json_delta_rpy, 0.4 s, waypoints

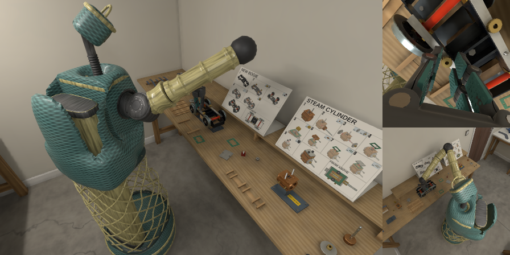R 566 -290 123, 0 -1 -100, -3 -100 1, 24. Base. Camera -593 -818 883, 71 37 -60, 44 -90 -4

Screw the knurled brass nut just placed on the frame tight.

{"arm": {"position": {"x": 0.0, "y": 0.0, "z": -8.0}, "rotation": {"roll": 0.2, "pitch": 0.1, "yaw": 6.1}}}
